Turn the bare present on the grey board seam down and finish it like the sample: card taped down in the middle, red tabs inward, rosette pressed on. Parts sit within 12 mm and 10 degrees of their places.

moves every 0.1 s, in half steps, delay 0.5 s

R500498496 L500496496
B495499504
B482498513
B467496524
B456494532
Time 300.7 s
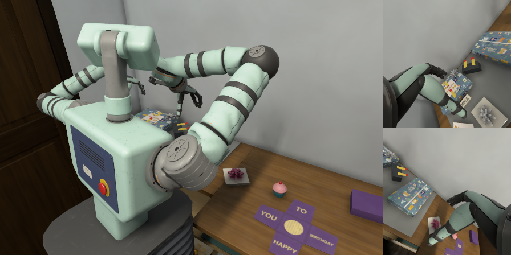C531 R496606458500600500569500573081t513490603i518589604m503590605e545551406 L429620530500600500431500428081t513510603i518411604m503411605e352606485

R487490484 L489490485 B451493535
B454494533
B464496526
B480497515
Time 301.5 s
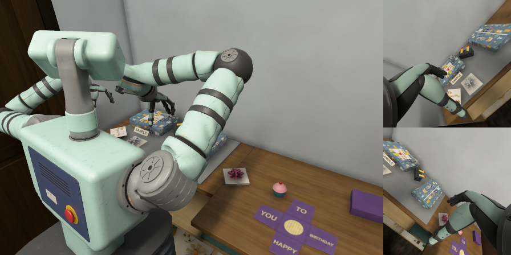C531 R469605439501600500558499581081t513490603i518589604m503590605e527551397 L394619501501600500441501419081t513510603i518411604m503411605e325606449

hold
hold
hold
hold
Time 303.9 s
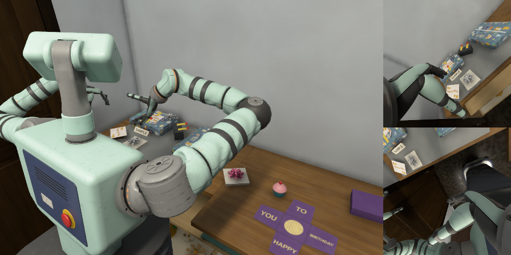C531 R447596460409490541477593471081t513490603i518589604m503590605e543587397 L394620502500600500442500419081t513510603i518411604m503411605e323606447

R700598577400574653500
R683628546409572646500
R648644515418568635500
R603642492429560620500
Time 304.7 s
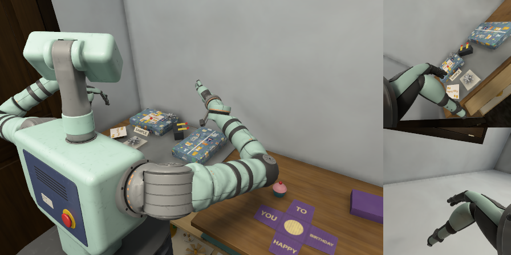C531 R518618502504556583474420555081t513490603i518589604m503590605e547624385 L394620502500600500442500419081t513510603i518411604m503411605e323606446

R483556462462518547500e480522500
R481542468469512537500e484518502
R483528473476508527500e488512503
R486518481482506516500e492508503
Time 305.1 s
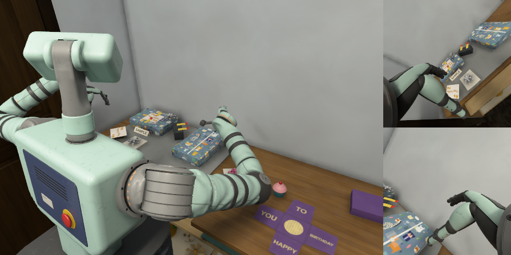C531 R525645495478582553542459581081t513490603i518589604m503590605e542635382 L394620502500600500442500419081t513510603i518411604m503411605e323606447

R494506489492502508500e496502505
R498500495497500503500
hold
hold
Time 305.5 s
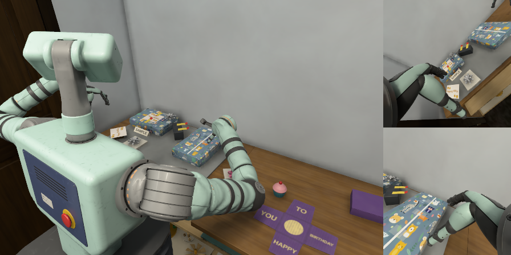C531 R521656488457583536558495582081t513490603i518589604m503590605e538640382 L394620502500600500442500419081t513510603i518411604m503411605e323606447

hold
hold
R502494496
R500492496
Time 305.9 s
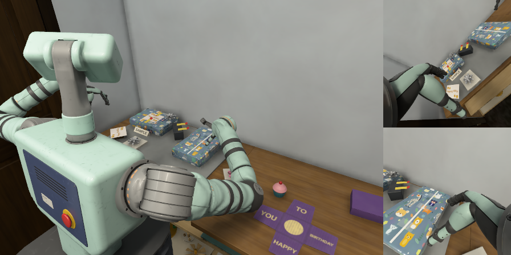C531 R520657487455583532559501581081t513490603i518589604m503590605e538640382 L394620502500600500442500419081t513510603i518411604m503411605e323606447

R500494496
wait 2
R501500498t500502501i500498501m500497500 L520506500499500497500t500498501i500502501m500503500
R501502498t500505501i500495501m500495500 L543516505497500492500t500495501i500505501m500505500
R502506496m500495500 L569526512493500486500m500505500
R502508496t500506500i500494500m500495500 L586536517490500483500t500494500i500505500m500505500
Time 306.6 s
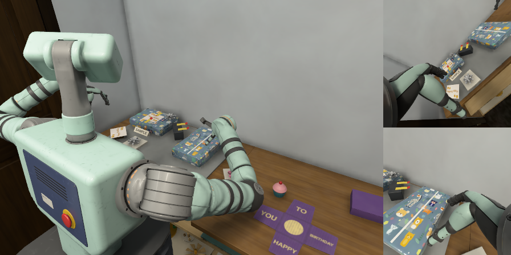C531 R520657487455583532559500581081t513490603i518589604m503590605e538640382 L394620502500600500442500419081t513510603i518411604m503411605e323606447

R501510498t500506500i500495500m500495500e499502497 L597542518490500483500t500494500i500505500m500505500e538472553
R499512497t500506500i500495500m500495500e494508498 L601546517491500481500t500495500i500505500m500505500e547482559
R500514496502500501500t500506500i500495500m500495500e493510497 L600546521490500478500t500494500i500505500m500505500e555518560
R499516497t500506500i500495500m500495500 L600546521489500480500t500494500i500505500m500505500e565566561
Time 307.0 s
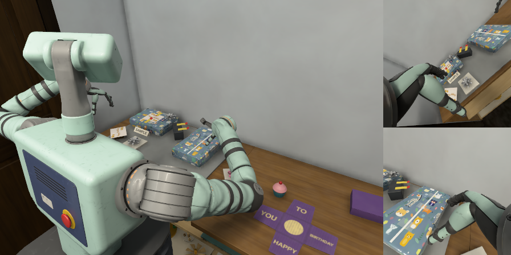C531 R520658487455583532559500581079t513494604i518585605m503586605e538640382 L403624504505600496442500419079t513506604i518416605m503415605e326603451

R501518498t500506500i500495500m500495500 L603548518489500480500t500494500i500505500m500505500
R501520498t500506500i500495500m500495500 L603552518489500480500t500494500i500505500m500505500
R502518496t500506500i500495500m500495500 L603554518488500482500t500494500i500505500m500505500
R500516496t500505500i500495500m500495500 L601556517488500482500t500495500i500505500m500505500
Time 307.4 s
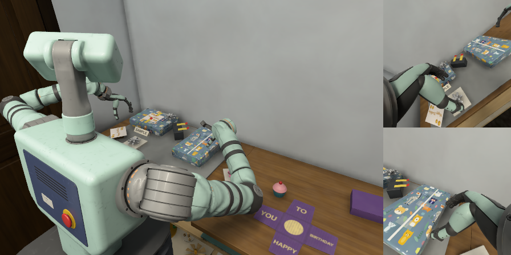C531 R520661486455583533559500581066t513501604i518578605m504580605e537642381 L425635508519598488442501418067t513500604i518421605m504420605e336601463

R500514496t500505500i500495500m500495500 L600558516490500483500t500495500i500505500m500505500
R499510497t500505500i500495500m500495500 L596562515489500485500t500495500i500505500m500505500
R501508498i500495500m500495500 L588566514489502485500i500505500m500505500
R501506498t500504500i500495500m500495500 L577566513490500487500t500496500i500505500m500505500
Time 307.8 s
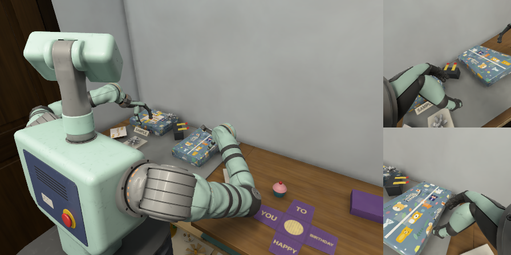C531 R520666487454583533559500581053t513507604i518572605m504574605e536644380 L447647513531593479442501418054t513493604i518427605m504426605e353619473

R499504497t500503500i500495500m500495500 L553556508495500491500t500496500i500505500m500505500
R500502496t500504500i500495500m500495500 L528542501498500495500i500505500m500505500
Ri500495500m500495500 L511522500t500496500i500505500m500505500
R499498497t500504500i500495500m500495500 Lt500496500i500505500m500505500
